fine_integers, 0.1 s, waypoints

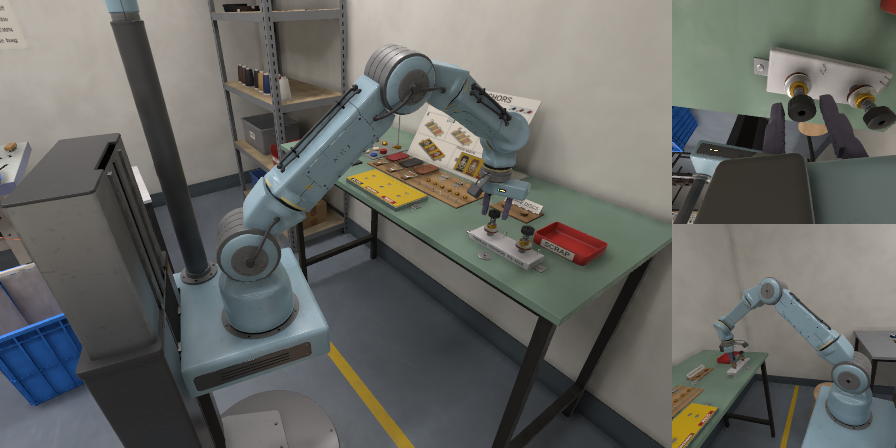R 647 2 937, 0 0 -100, 57 -82 0, 36. Base. Camera 24 -607 1386, 29 81 -52, 93 -36 -3
64693,206,93741,29976,9401,-11,3600,0,0,0

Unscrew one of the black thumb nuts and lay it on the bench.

65599,468,93626,31340,1710,-71,3600,4,2,-3
